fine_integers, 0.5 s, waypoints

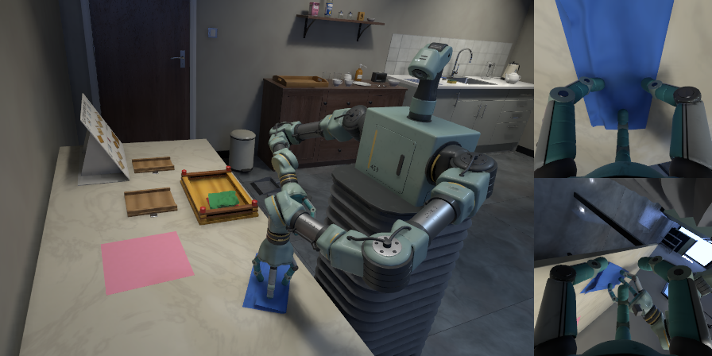R 314 -94 71, 11 79 -60, 9 60 80, 50, tips 0 -33 147, 28 16 147, -28 17 147. L 477 57 15, 0 0 -100, -100 4 0, 60, tips 0 38 147, 32 -19 147, -33 -19 147. Base. Camera 867 716 693, -42 -80 -43, -90 42 9
31429,-9374,7053,1970,27510,13668,4996,0,-3316,14662,2840,1649,14670,-2848,1656,14684,47695,5699,1533,-21775,22613,-4,5958,0,3784,14650,3245,-1927,14661,-3271,-1893,14654,0,0,0

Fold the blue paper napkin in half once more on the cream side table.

31436,-9414,7022,1978,27513,13671,5013,0,-3325,14660,2870,1682,14622,-2864,1610,14679,46742,4766,1405,-13678,28288,11,6001,0,3795,14649,3335,-1887,14708,-3257,-1909,14666,-3,7,2
